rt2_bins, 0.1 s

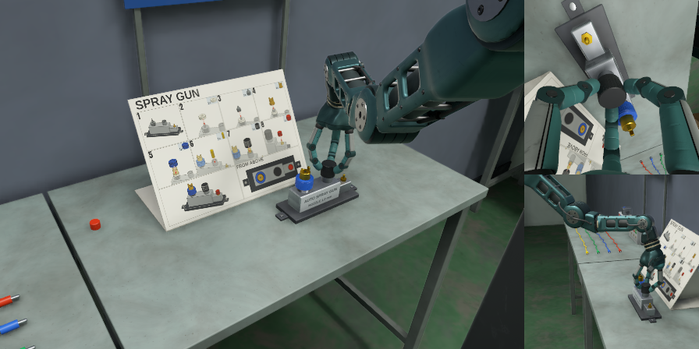R 607 -42 956, -21 12 -97, -86 46 24, 34, tips 0 -26 153, 22 13 153, -21 12 154. Base. Camera -253 303 1498, 83 -17 -54, -18 -98 4

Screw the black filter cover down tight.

0 128 128 128 128 130 88 224 128 131 127 124 125 127 132 125 126 128 128 128
